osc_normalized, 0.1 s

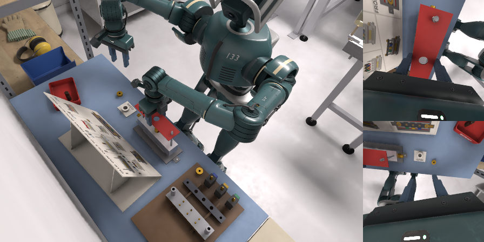R 404 -233 269, 1 0 -100, 34 -94 0, 44. L 420 -2 168, 0 1 -100, -100 -1 0, 55. Base. Camera 759 438 984, -41 -38 -83, -74 67 6

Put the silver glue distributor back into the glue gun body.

[0.000, 0.000, 0.000, 0.000, 0.000, 0.000, 0.20, 0.001, 0.000, -0.013, 0.000, 0.000, 0.000, 0.11, 0.000, 0.000, 0.000]
